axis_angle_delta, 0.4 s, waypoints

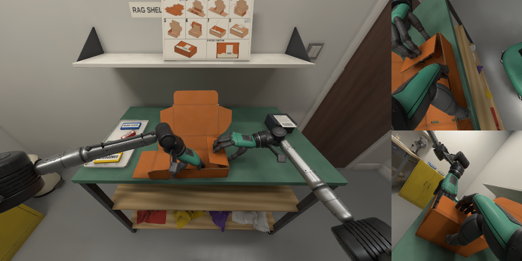R 499 -115 894, 0 63 -78, 0 78 63, 71, tips 15 4 124, 21 90 125, 4 90 124, -13 89 122, -28 91 108. L 433 38 852, -4 24 -97, -26 93 24, 96, tips 16 7 123, 21 -106 124, 4 -112 124, -12 -107 121, -28 -105 102. Base. Head 0 33. Camera 135 0 1321, 78 0 -63, 0 -100 0

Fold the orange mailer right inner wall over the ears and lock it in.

right position: 0.1 0.0 -0.6; rotation: -0.89 0.43 0.13 0.5; gripper: 7.1; index: 0.0 0.0 0.1; middle: 0.1 0.1 0.2; ring: 0.0 0.0 0.0; little: -0.1 0.0 0.0
left position: -0.3 0.3 -1.3; rotation: 0.73 0.52 -0.44 3.9; thumb: -0.6 0.0 0.0; index: 0.4 -0.2 -0.1; middle: 0.1 0.4 0.2; ring: 0.0 0.0 0.0; little: 0.0 0.0 0.0
base: 0.0 0.0 0.0
